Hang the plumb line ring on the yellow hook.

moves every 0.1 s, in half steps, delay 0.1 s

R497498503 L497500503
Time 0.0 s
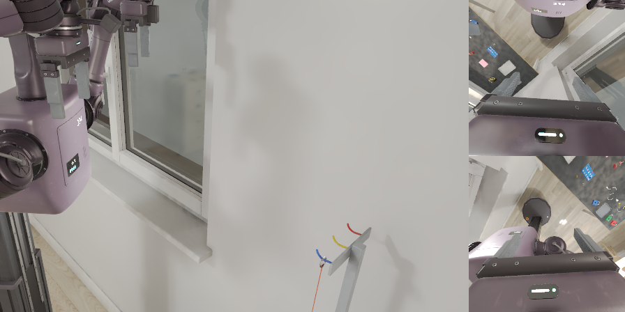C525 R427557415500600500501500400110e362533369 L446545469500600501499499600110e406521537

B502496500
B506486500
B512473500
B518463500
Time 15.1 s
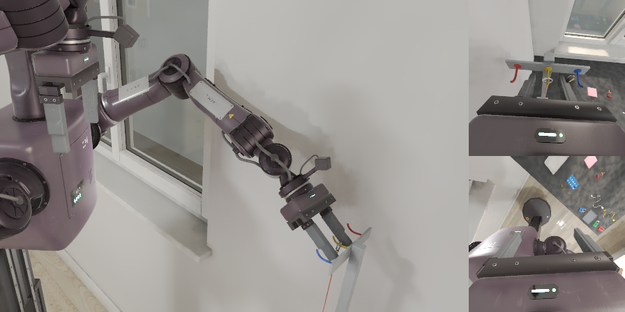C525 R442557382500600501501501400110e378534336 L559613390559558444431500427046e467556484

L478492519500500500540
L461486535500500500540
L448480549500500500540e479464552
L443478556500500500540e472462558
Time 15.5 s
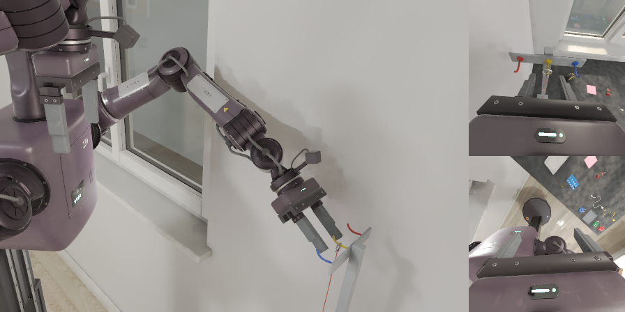C525 R442557382500600501501501400110e378534336 L553612395559558444431500427046e465552490

L446480554500500500540e473472556
L458488540500500500540e480482542
L475492523500500500540e487490523
L490496509500502500527
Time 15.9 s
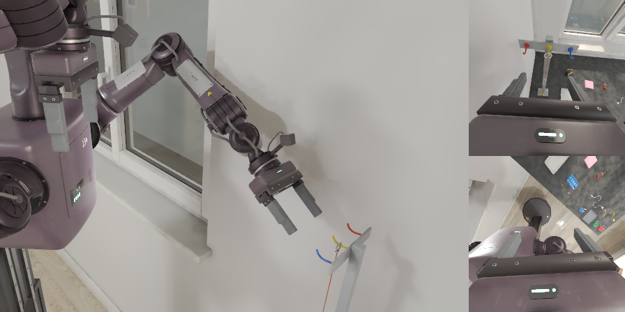C525 R442557383500600500501500400110e377533336 L543608405560557444432500427086e459545502

L497498503
hold
hold
L495498502
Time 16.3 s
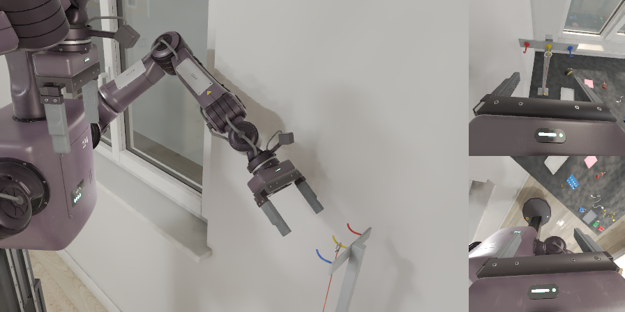C525 R442557382500600501501501400110e378533336 L543608406559557444431500428110e458545504

hold
hold
hold
hold
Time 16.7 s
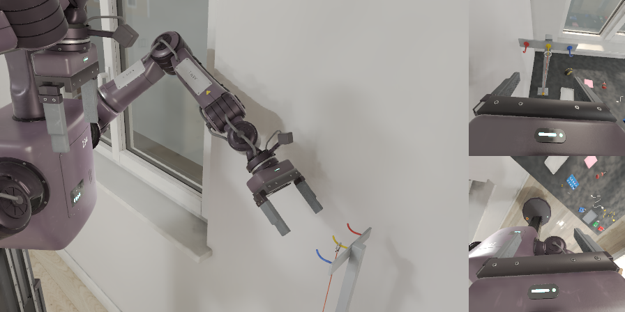C525 R442557382500600500501500400110e378534336 L542608406559557444431500428110e458545504

hold
hold
hold
hold
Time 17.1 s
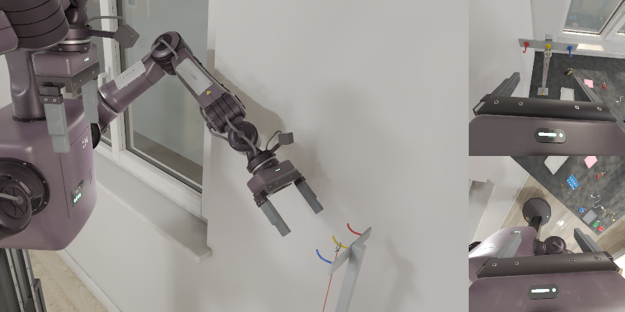C525 R442557382500600501501501400110e378534336 L542608406559557444431500428110e458545504

hold
hold
hold
hold
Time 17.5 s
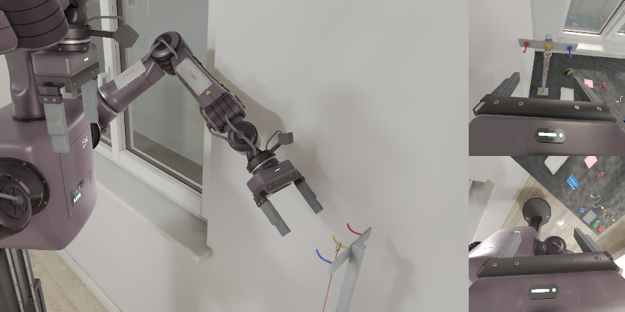C525 R442557382500600501501501400110e378534336 L542608406559557444431500428110e458545504

done
